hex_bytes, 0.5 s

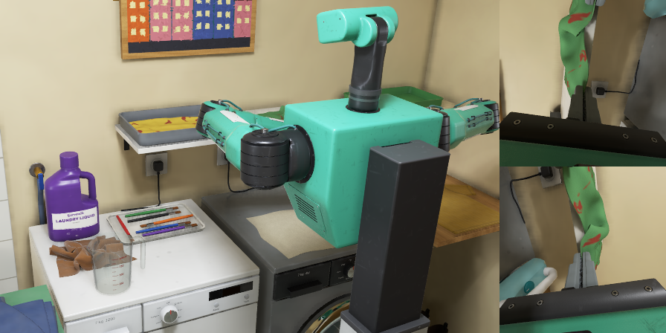R 291 673 2045, -56 24 79, -13 -97 19, 2. L 179 673 1978, -34 23 91, 7 97 -22, 2. Base. Camera 991, 2 38 93, 100 -5 0

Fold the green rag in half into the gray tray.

7FA84F7DE852804810F677FE7A07DE7AF8037F9FFF800800800
